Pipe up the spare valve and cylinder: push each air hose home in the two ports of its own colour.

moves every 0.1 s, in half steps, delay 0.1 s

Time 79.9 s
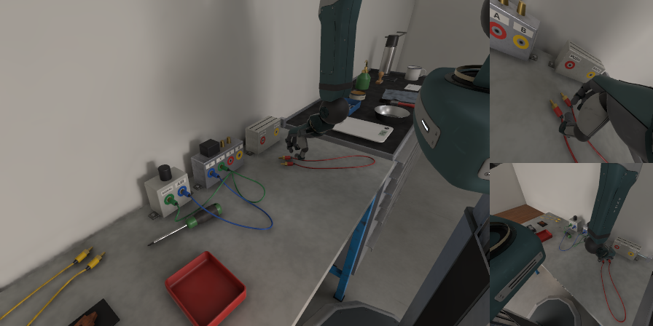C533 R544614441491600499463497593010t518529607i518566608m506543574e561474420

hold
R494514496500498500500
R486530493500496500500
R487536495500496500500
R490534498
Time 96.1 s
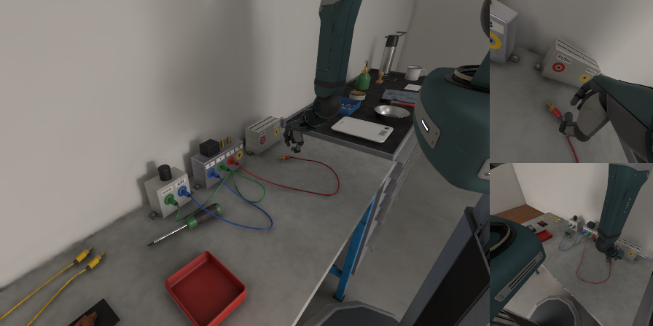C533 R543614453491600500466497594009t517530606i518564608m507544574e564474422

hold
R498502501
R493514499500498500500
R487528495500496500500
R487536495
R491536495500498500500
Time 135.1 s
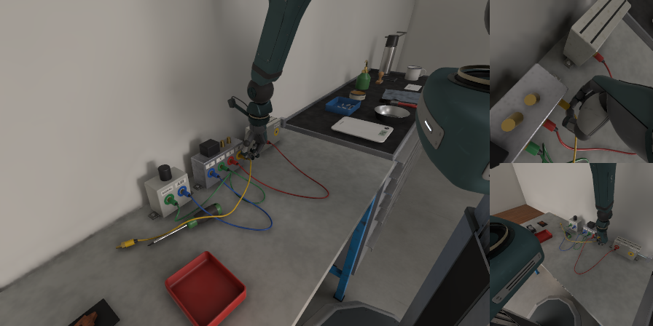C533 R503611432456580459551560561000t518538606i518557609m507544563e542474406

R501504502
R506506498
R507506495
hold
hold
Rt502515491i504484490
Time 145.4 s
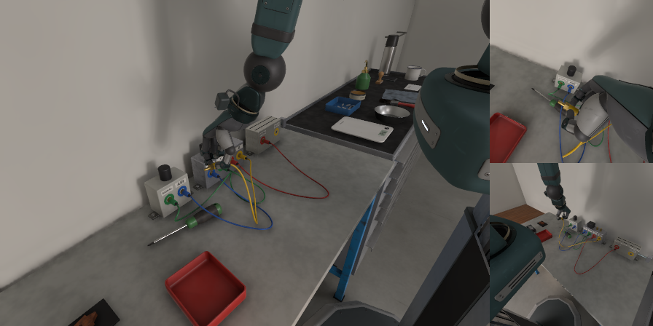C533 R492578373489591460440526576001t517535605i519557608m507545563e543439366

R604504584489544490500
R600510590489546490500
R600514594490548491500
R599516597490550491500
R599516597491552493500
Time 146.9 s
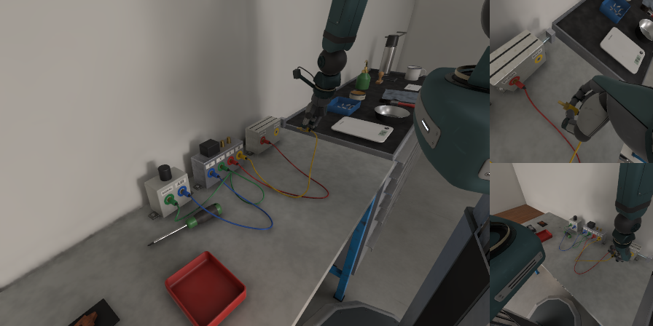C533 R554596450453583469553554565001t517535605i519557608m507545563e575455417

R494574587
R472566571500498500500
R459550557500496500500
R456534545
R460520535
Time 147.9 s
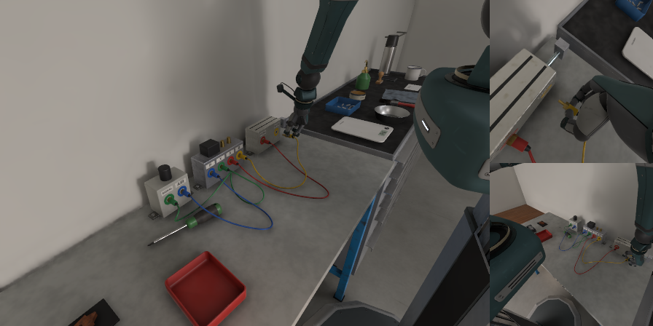C533 R543612471453583468554555564001t519535606i518557608m507545562e571477425

R498500501503500501500
R494502507513500505500t501508496m500500501
R488502514524500509500
R481502517521500508500
R481500517513500505500
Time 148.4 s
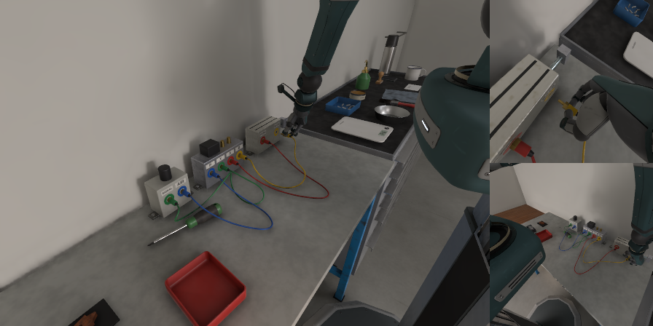C533 R541613474449583479551549571002t520534606i519557608m507545562e570477425

R488500512506500504500
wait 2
R502500499500500500500
hold
R500500500
R500500500502498499500
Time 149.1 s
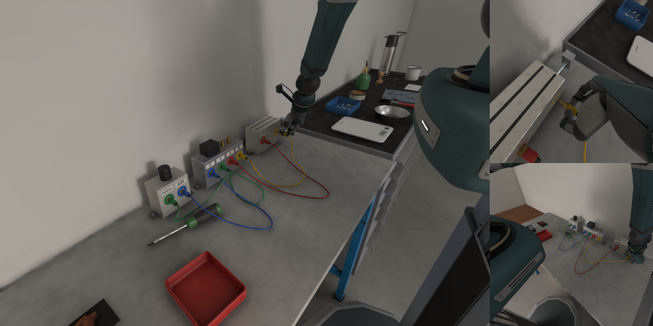C533 R539613476448583481550548572002t520534606i519557608m507545562e569478425

R499500503506494499500
R497500503506494499500
R493500505
R492500508
R491500508500500500500
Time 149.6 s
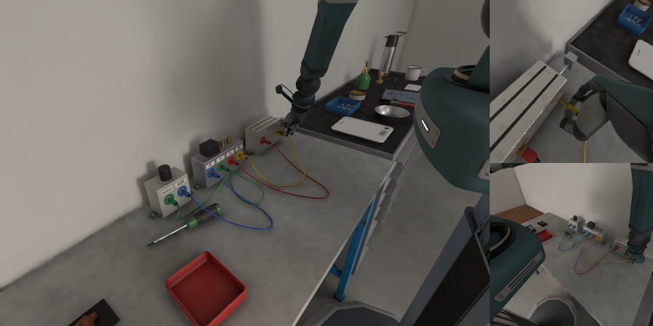C533 R538613477449584482548545575002t520534606i519557608m507545562e569478425

R492500506
Rt502509496i502489493
Rt502512494i502487491
Rt502514493i501484489
Rt502516492i500482487
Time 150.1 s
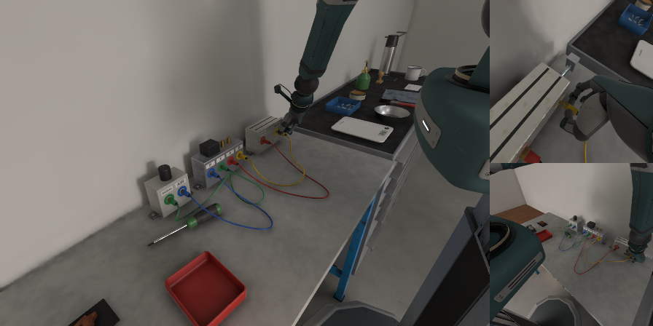C533 R538613477448584482548546575002t519534606i521557608m507545562e569479425

Rt503518490i503482486
Rt504523486i505478483
R493498505t504526483i506476480
R491498508t505527482i507474479
R485498511
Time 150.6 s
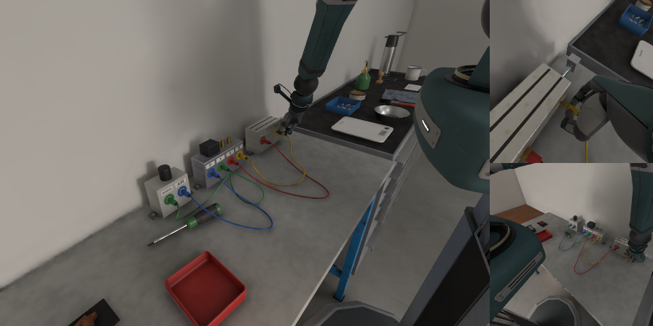C533 R537613477449584481548546575001t518535605i519557608m507545562e568479425

R483496512i507474478
R489498509
hold
hold
hold
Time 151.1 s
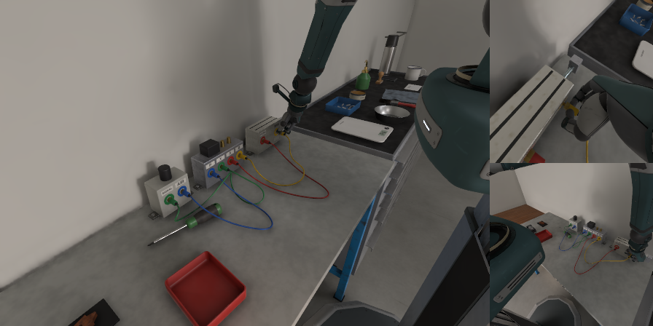C533 R536613478448584481548546575001t518536605i518557608m507545562e568480425

R494498507t504520489i505479486
R495498504t501506497i501493497
R497498503t500499500i500501500
R500500500497500499500t501497500i500503500
R507500495489500494500t501495501i500503499
R514500492478498490500
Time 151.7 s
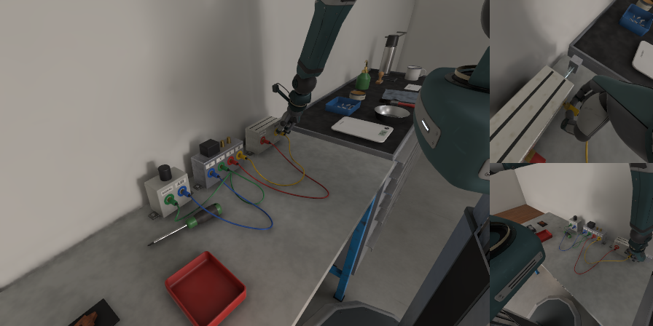C533 R536613478450584479548548573006t518532606i518560608m507545562e568479425

R519498489470498487500t500499500
R520498487468500487500t500501499i500502500m500499504
R514498492479500492500t500501500m500499506
R506498498m500500506
Rm500500506
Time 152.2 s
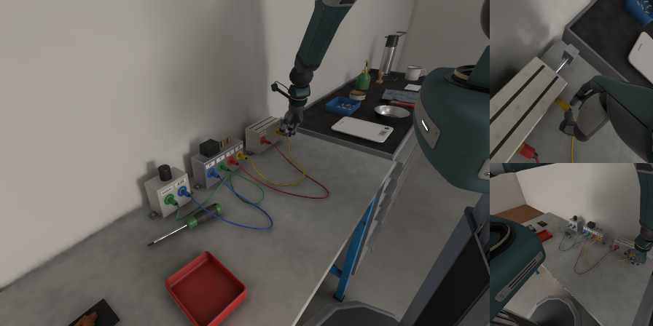C533 R540612475457582462552557563007t518531606i518563608m507544568e569481426

Rm500499505
Rt499505500i500495500m500499505
R497500499
Rt500504500i501495500
Rt501497500i501495500
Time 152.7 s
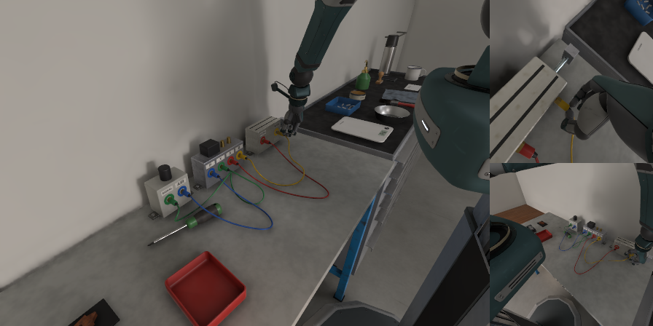C533 R540612475457582462552557563000t517535606i518558608m507543574e569481426

Rt500496500i500495500
Rt500497500i500495500
R498500501t501510495i502491494m500500498
R495498504t502522488i504483486m500500497
R492496508t504527481i506478479m500500497
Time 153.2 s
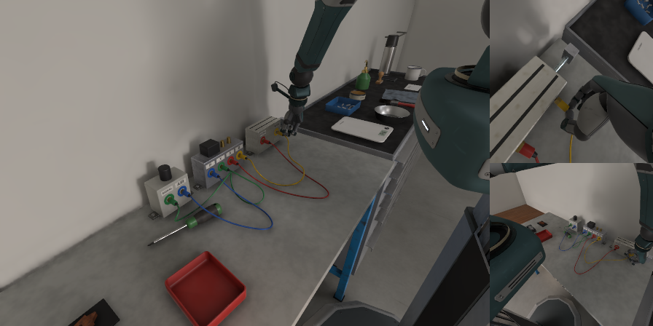C533 R540612474457582462552557563000t518535606i519553608m507544573e569481426

R490496511m500500497
R485496515t505528480i507475477m500500497
R481494517i507474476m500500497
R478492520t505527479m500500497
R477492523
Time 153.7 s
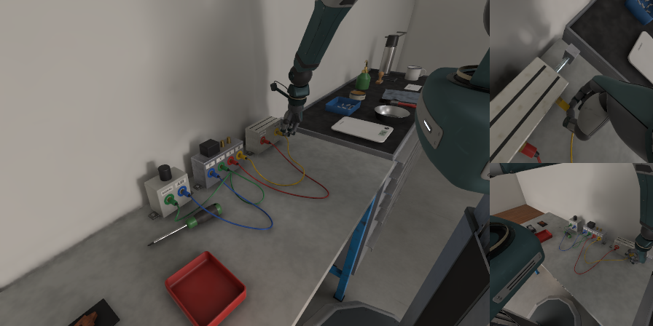C533 R540612475457581461553558562000t516538606i518555610m507544568e569482426

R476492526m500500497
R474492525
R479496518t506527478i508471473m500500497
R488498512
R493502505
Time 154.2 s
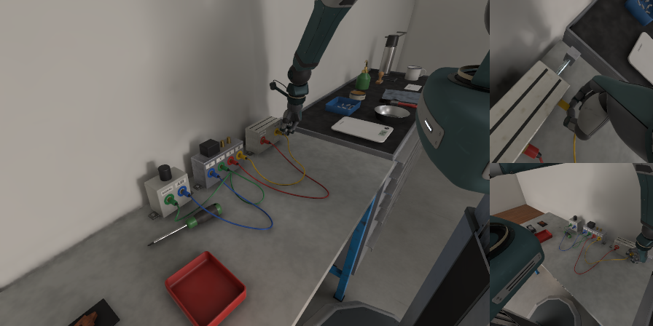C533 R539611476456581462553558562000t516539606i518555610m507544564e569482426

R500504500t506527477i508470471m500501499
R505506496
R505506496
hold
R506504498
hold
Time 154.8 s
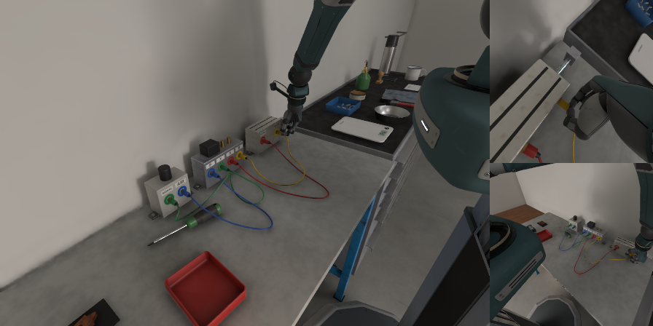C533 R539612475457582462552557564000t516539606i518555610m507545563e569481426

hold
Rt506527478i508471473
Rt504520485i505478481m500500502
Rt502506496i502494493m499499507
Rt501494500i500507498m499499507
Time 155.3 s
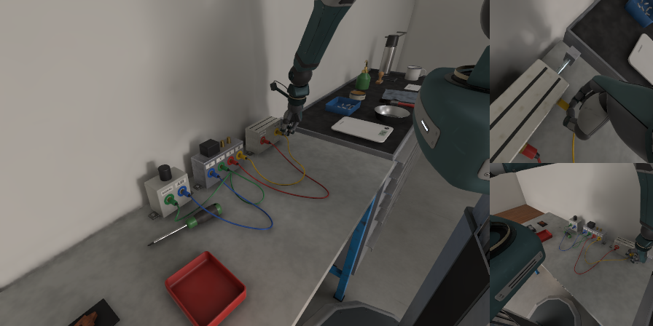C533 R540612475457582462552557564000t517539606i519554610m507545564e569481426

Rt500492501i499510498m500500506
R502500499t500491501i498510500m500500506
Rt500495500i499504500m500500504
Rt500499499
Rt500501500
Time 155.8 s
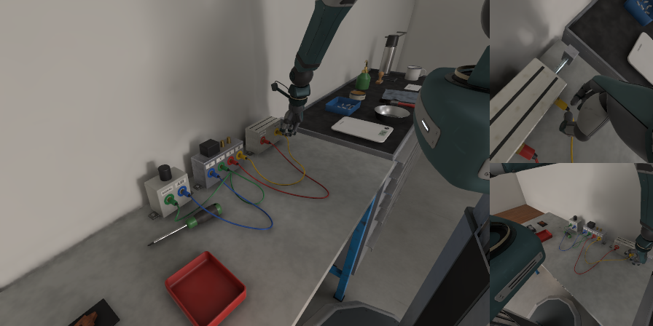C533 R540612475457582462552557563009t518530606i518564608m506544574e569481426

hold
hold
hold
R510478509500502500500t499493500i499506500
R523456514500506500500
R544438501500508500500
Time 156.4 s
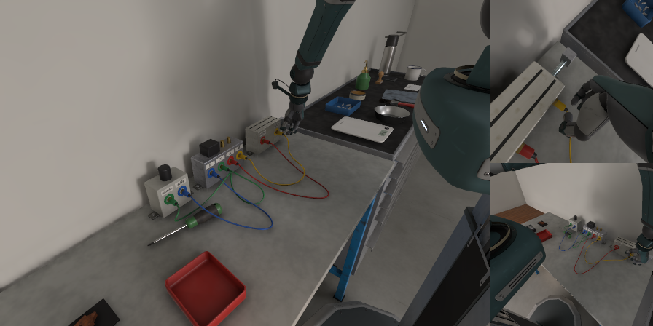C533 R542608477456582463554557562015t517526607i517568608m506544574e571478426

R562428477500510500500
R576428454500512500500
R582434438500514500500
R584440431497514499500
R582444432497514499500
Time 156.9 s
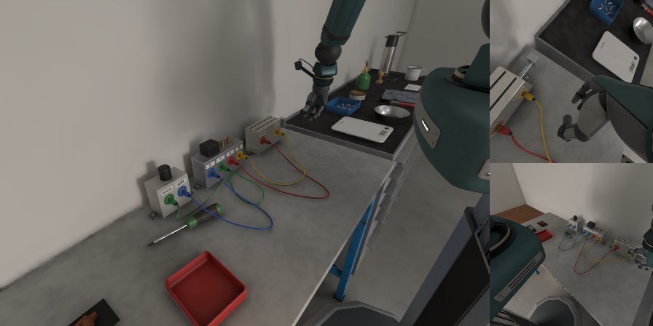C533 R562590465452582469561557556018t517524607i517570608m506544574e583454418

R568456445497512499500
R548468460498510501500
R524484479
hold
R500500500
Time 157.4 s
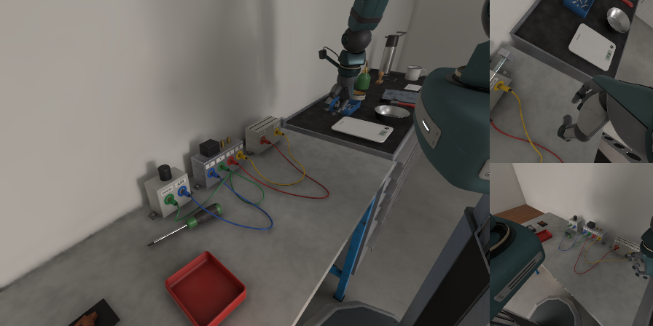C533 R573582456450582472565557551018t517524607i517570608m506544574e589445413

hold
R502500499500500500500
hold
R500500500
hold
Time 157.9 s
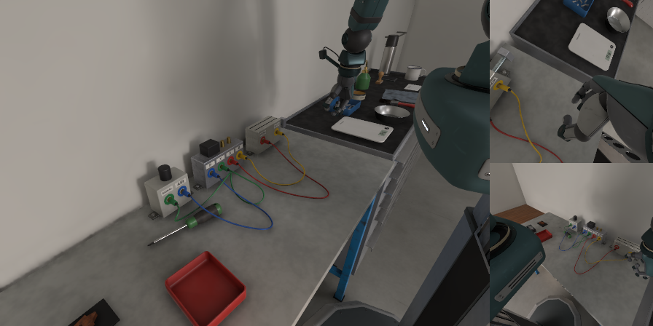C533 R573582456450582472565557551018t517524607i517570608m506544574e589445413

hold
hold
hold
hold
hold
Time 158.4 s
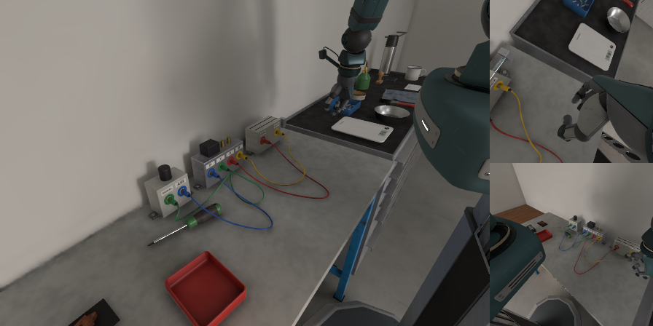C533 R573582456450582472565557551018t517524607i517570608m506544574e589445413

hold
hold
hold
hold
hold
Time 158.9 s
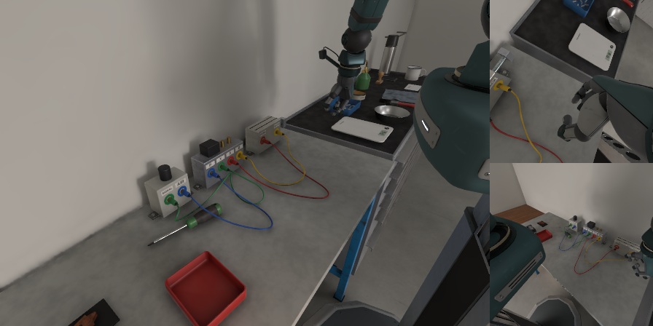C533 R573582456450582472565557551018t517524607i517570608m506544574e589445413

done
